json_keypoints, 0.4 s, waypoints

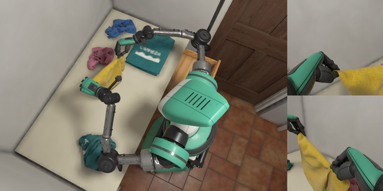R 548 -178 1110, 11 64 -76, 91 24 34, 0, tips 14 46 120, 22 47 124, 2 48 126, -13 47 122, -28 49 109. L 587 72 1171, 49 -16 -85, -87 -1 -50, 0, tips 16 -41 125, 22 -52 126, 6 -47 126, -13 -47 121, -28 -49 109. Base. Camera 136 351 2187, 15 -32 -93, -89 -45 2
{"right": {"points": [534.9, -254.6, 1201.3, 539.2, -180.8, 1106.3, 557.4, -175.9, 1113.0], "thumb": [13.6, 45.6, 120.5], "index": [21.6, 47.0, 124.5], "middle": [2.4, 47.9, 126.0], "ring": [-12.6, 46.7, 121.8], "little": [-27.7, 49.0, 109.1]}, "left": {"points": [527.3, 92.0, 1273.1, 578.0, 72.2, 1165.7, 595.3, 72.3, 1175.7], "thumb": [16.1, -40.6, 124.6], "index": [21.6, -51.9, 126.1], "middle": [6.1, -47.3, 125.6], "ring": [-13.0, -47.0, 121.2], "little": [-27.6, -48.9, 109.1]}, "base": [0.0, 0.0, 0.000]}

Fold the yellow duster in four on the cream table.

{"right": {"points": [534.9, -254.5, 1201.9, 527.8, -183.7, 1102.8, 568.6, -172.6, 1117.9], "thumb": [15.0, 23.8, 124.8], "index": [21.4, 65.3, 125.7], "middle": [3.3, 67.7, 125.5], "ring": [-13.1, 69.8, 122.7], "little": [-28.3, 69.9, 109.2]}, "left": {"points": [526.7, 92.5, 1272.7, 577.4, 72.3, 1165.4, 595.0, 72.5, 1175.6], "thumb": [20.6, -78.3, 103.3], "index": [18.6, -27.5, 113.7], "middle": [4.8, -36.4, 119.4], "ring": [-12.9, -47.2, 121.6], "little": [-27.1, -48.9, 109.0]}, "base": [-0.1, 0.0, 0.000]}
